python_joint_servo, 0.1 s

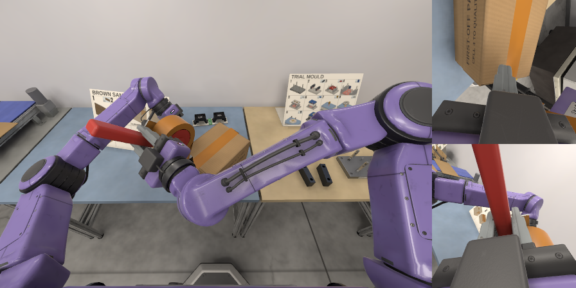R joints 118 13 80 130 -12 78 -130, 387 171 424, 70 72 0, 55 -54 64, 26. L joints 76 34 115 70 75 113 141, 564 107 250, -24 -60 -76, -55 -56 62, 0. Torso joints 840. Base. Head 0 49. Camera 129 -1 694, 66 0 -75, 0 -100 0
right.servo_j([2.060, 0.234, 1.388, 2.268, -0.204, 1.368, -2.275])
right.gripper.move(0.026)
left.servo_j([1.329, 0.587, 2.014, 1.230, 1.310, 1.981, 2.463])
left.gripper.move(0.000)
torso.move(0.840)
base.move(0.000, 0.000, 0.000)
head.move(0.001, 0.849)

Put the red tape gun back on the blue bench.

right.servo_j([2.064, 0.233, 1.386, 2.269, -0.206, 1.370, -2.279])
right.gripper.move(0.016)
left.servo_j([1.327, 0.586, 2.015, 1.235, 1.310, 1.977, 2.469])
